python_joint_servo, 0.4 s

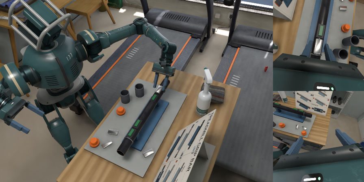R joints 35 65 13 142 -90 86 3, 367 -231 296, 70 46 -55, 68 -66 32, 110. L joints 102 86 -97 99 -60 74 -56, 435 383 140, 24 -52 -82, -91 -41 -1, 40. Torso joints 355. Base. Camera 1138 -219 1082, -58 38 -72, 60 80 -7
right.servo_j([0.606, 1.138, 0.221, 2.481, -1.570, 1.492, 0.053])
right.gripper.move(0.110)
left.servo_j([1.775, 1.508, -1.693, 1.727, -1.050, 1.286, -0.985])
left.gripper.move(0.040)
torso.move(0.355)
base.move(0.000, 0.000, 0.000)

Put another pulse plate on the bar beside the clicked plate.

right.servo_j([0.605, 1.137, 0.221, 2.481, -1.570, 1.493, 0.052])
left.servo_j([1.808, 1.507, -1.647, 1.694, -1.032, 1.365, -0.974])
